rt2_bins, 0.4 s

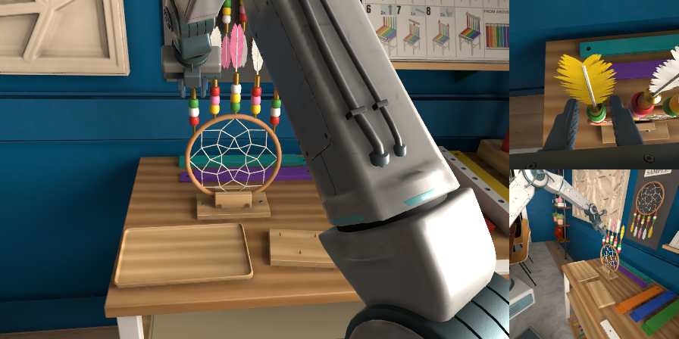R 758 -148 308, 55 -28 -79, -45 -89 0, 32. Base. Camera -22 242 590, 71 -52 -48, -56 -82 5

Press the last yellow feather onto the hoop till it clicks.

0 109 138 133 128 128 128 181 128 128 128
